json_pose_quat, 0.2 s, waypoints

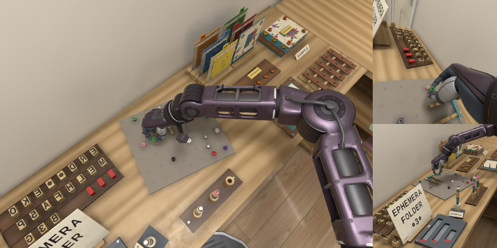R 539 43 98, -16 12 -98, 58 82 1, 2, tips 12 30 104, 13 51 105, 5 37 58, -9 35 51, -18 34 46. Camera 269 70 737, 39 -18 -90, -37 -93 3
{"arm": {"position": [0.539, 0.043, 0.098], "rotation": [0.096, -0.302, -0.948, -0.034], "gripper": 0.002, "thumb": [0.012, 0.030, 0.104], "index": [0.013, 0.051, 0.105], "middle": [0.005, 0.037, 0.058], "ring": [-0.009, 0.035, 0.051], "little": [-0.018, 0.034, 0.046]}}

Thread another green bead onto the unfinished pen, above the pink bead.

{"arm": {"position": [0.499, 0.023, 0.118], "rotation": [0.103, -0.182, -0.978, -0.021], "gripper": 0.000, "thumb": [0.013, 0.033, 0.103], "index": [0.013, 0.048, 0.104]}}
